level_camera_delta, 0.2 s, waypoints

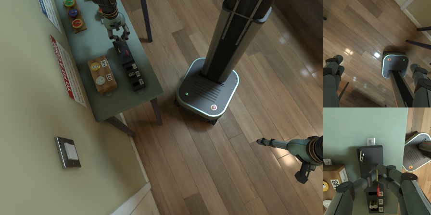R -229 772 560, 2 100 -6, 92 0 40, 0, tips 0 -7 145, 12 7 145, -12 6 146. L 353 643 27, 0 100 0, -87 0 49, 126, tips 0 75 145, 12 -74 147, -12 -74 147. Base. Camera 863, -5 96 27, 100 5 0

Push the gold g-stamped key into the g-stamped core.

R500457499500499500500t500529480i500478488m500475485 L500500500500500500500 B500500500
